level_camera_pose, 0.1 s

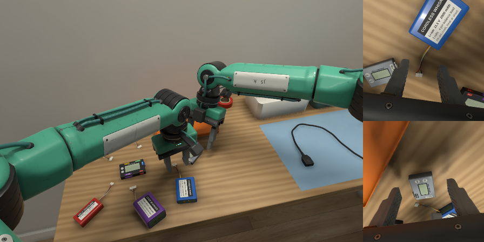R 22 547 518, -21 94 -28, 81 0 -59, 68. L -45 549 428, 0 100 0, -90 0 -44, 42. Camera 595, -4 67 74, 100 6 0
R506637379479594472581500441068 L489637357500600500410500456042

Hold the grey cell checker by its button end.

R505637379479594471581500441052 L489638357500600500410500456022
